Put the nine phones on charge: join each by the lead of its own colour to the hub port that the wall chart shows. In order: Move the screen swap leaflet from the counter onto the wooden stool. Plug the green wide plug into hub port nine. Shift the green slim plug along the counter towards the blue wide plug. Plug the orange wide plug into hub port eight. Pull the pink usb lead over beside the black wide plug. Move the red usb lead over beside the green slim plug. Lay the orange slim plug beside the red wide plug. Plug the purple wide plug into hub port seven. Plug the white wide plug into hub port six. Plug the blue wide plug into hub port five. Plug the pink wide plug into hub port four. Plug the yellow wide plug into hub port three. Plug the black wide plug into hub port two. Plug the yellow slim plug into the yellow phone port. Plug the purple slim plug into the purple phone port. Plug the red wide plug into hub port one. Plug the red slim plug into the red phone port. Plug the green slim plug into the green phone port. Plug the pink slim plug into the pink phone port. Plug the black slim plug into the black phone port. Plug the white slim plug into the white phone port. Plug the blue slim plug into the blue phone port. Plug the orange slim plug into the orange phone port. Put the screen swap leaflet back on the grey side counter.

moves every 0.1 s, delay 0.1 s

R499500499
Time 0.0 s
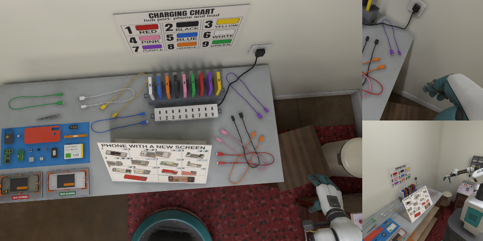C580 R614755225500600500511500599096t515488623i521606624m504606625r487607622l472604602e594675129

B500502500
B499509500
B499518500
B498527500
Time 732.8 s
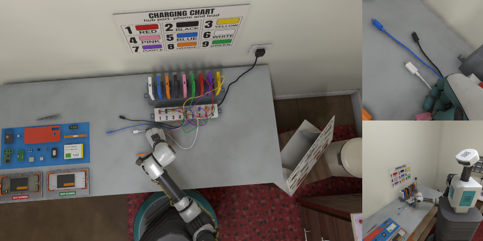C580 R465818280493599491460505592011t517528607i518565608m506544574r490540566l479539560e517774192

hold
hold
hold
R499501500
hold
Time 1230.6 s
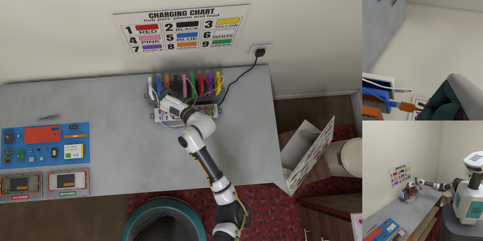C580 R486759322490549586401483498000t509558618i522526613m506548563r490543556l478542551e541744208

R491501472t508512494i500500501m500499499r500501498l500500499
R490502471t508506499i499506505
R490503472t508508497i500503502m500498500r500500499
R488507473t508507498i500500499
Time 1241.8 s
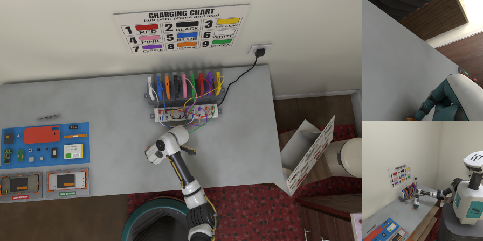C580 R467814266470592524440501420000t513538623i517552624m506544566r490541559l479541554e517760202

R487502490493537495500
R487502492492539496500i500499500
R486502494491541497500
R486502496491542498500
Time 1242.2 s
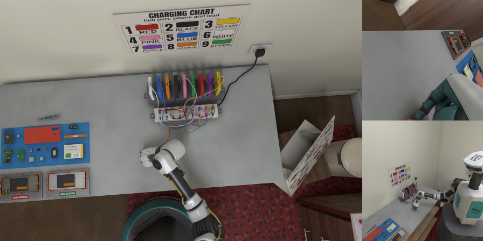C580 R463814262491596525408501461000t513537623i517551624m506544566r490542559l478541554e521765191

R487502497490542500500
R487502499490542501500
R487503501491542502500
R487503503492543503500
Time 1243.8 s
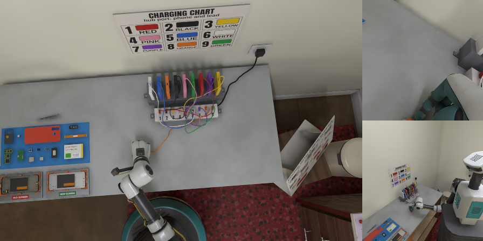C580 R448813268485599498493501600000t514538624i517551624m506544566r490542559l478541554e490773172

hold
R499501500
hold
hold
Rt501503499i500498499
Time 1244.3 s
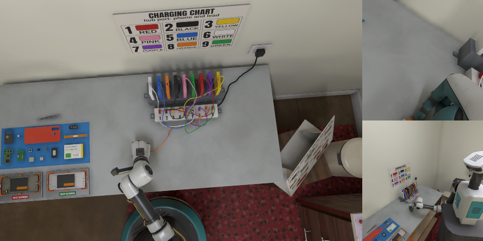C580 R448813268485599498493501600000t514538624i517551624m506544566r490542559l478541554e490773172

hold
R499502500500502500500i500499500
R498503501501508502500t501499500i499503501m500500502r500500502l500500502
R497504502501512503500t501493501i499510501m500500505l501498503
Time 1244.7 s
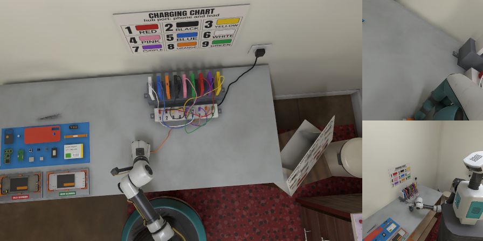C580 R448813268485599498494501600000t514539623i517551624m506544566r490542559l478541554e490773172

R497503501t501491501i498513501m500500504r501497504l501498504
R498501500500502502500t502491501r500498504
R500497499500496506500t502492501m500500502l500500502
R503492500500490510500t501494501m500500502l500500502
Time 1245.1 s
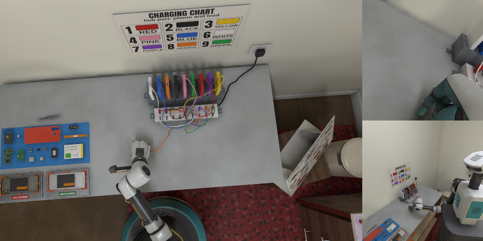C580 R447813269482598501505500600006t515532624i515563625m506544571r490539563l479539557e488773171

R507488503500487513500t500498500i500501500m500500502r500501501
R509488504499487513500t500501500m500500502r500501501
R507492502498489511500r500501501
R503496501499492508500
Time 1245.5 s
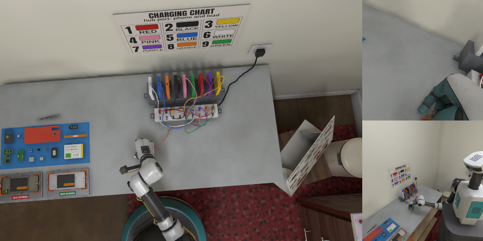C580 R449809270466594496489500599012t515527624i515565625m507544573r490540565l479539559e501773174

hold
hold
R499500499
hold
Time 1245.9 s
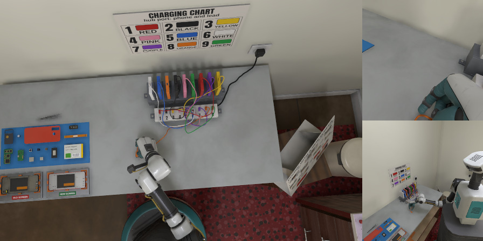C580 R450807270460591493482500598011t516528624i515565625m507544574r490540566l479539559e507772177

hold
hold
R499501499500490498500
R497501499501479496500
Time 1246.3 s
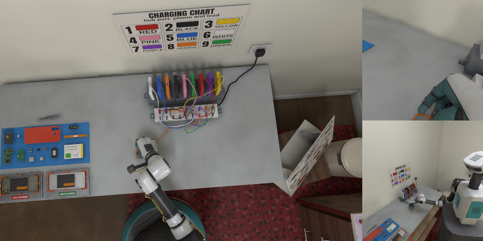C580 R450807270460591493482500598011t516528624i515565625m507544574r490540566l479539559e507772177

R496501499502467494500
R495503496504459493500
R495501495506451493500
R494501494508447493500
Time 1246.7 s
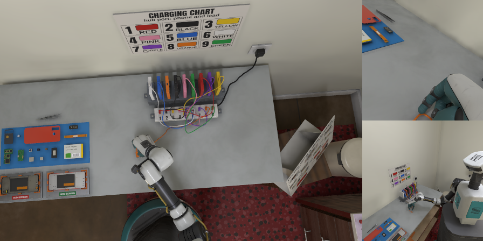C580 R449808268476595480435500576011t516528624i515565625m507544574r490540566l479539559e509768190

R494501494509448495500
R494502492509450497500
R496501493507460499500
R497501495506470500500
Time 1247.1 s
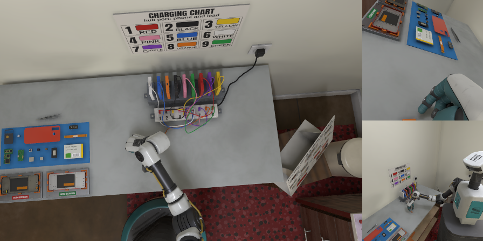C580 R447809266496598481402500521011t516528624i515565625m507544574r490540566l479539559e502763199

R499505497503483500500
R500510498
R500512499
R499510500
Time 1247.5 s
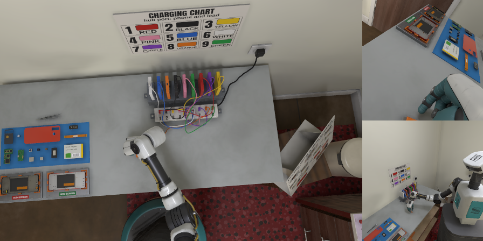C580 R447811265501599486400500492011t516528624i515565625m507544574r490540566l479539559e498760203

R499508500
R499506499t499505500i500495500
hold
Rt500505500i501495500
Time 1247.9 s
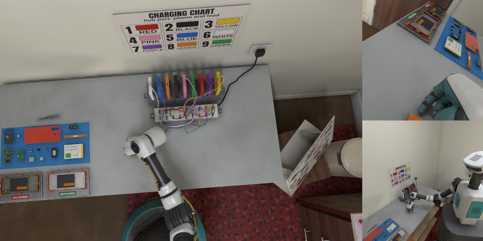C580 R447814265501599486400500493010t515529624i515564626m507544574r490540566l479539559e497760203

Rt500505500i501494500
Rt500505500
Rt500502499i500498499
Rt501506498i501494498m500500499r500500499l500501499
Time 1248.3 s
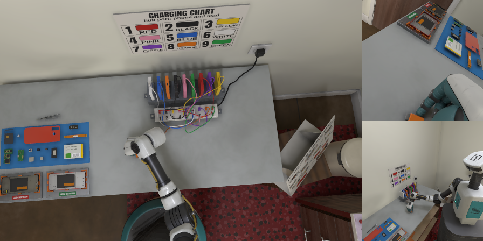C580 R447814265501599486400500493003t515534625i516559626m507544574r490540566l479539559e497760203

Rt501507497i501493497m500500497r500500497l501500497
Rt501508498i501492498
Rm500500497r500500497l501500497
Rm500500497r500500497l501500497
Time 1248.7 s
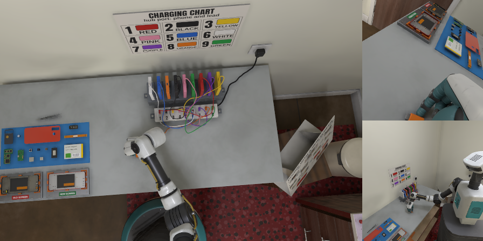C580 R447814265501599486400500493001t515535624i516558625m507544572r490540563l479539557e497760203

Rm500500497
Rm500500497r500500497l500501498
hold
Rm500500497r500501498l500501499
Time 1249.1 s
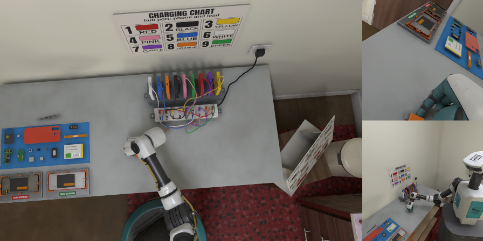C580 R447814265501599486400500493001t515535624i516558626m507544568r490540560l479540554e497760203

hold
Rm500500498l500501499
Rr500501499
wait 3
R500502500
hold
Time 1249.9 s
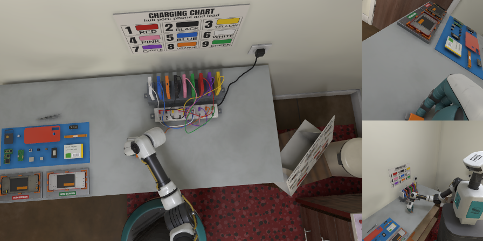C580 R447814265501599486400500493001t515535624i516558626m507544565r490542558l479541553e497760203

hold
R500502499
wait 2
R499502499501507500500
R498502499500515500500
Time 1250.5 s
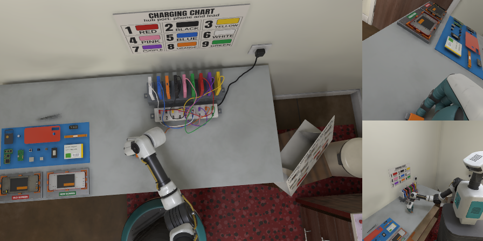C580 R447814265501599486400500493001t515535624i516558626m507544565r490542558l479541553e497760203

R497502498499525500500
R496502498499532500500
R496502498499538500500
R496502499498542501500
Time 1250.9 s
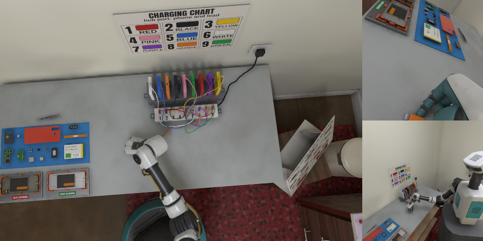C580 R446814265495599486408501538001t514535624i516558626m507544565r490542558l479541553e502767192

R496502500498543501500
R496502501499543501500
R497502502500541501500
R498502502500539502500
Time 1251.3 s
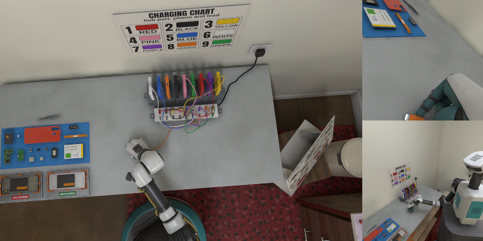C580 R444814266486598489440501580001t514535624i516558626m507544565r490542558l479541553e500771182

R498502502500534502500
R498502502500528501500
R498502502500521500500
R499502501500514500500t501505499i501494498
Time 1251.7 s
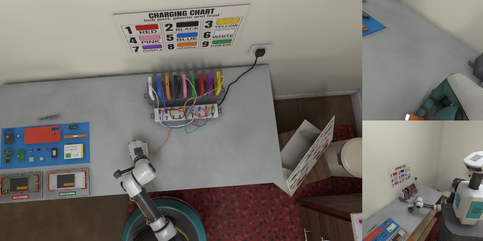C580 R444814267480598496481500598001t515535624i516558626m507544565r490542558l479541553e492773173

R499502500500507500500t500502499i500498499
Rt500499500i500501500
Rt500497500i499503500
Rt500495500i499505500
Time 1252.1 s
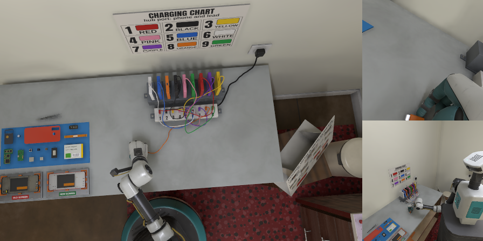C580 R444814268480598498490500599004t514533624i516559626m507544565r490542558l479541553e489773172

Rt500493500i499507500m500499503r500499503l500498502
Rt501493500i499507500m500498504r500497503l501498503
Rt501494500i499506499m500500507r500499506l500499506
Rl500500504
